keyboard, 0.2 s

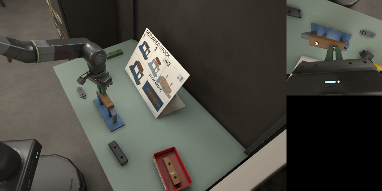R -180 710 589, 0 100 -1, -80 0 60, 8. Base. Camera 865, 2 78 63, 100 -2 0

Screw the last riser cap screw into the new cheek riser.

> z11
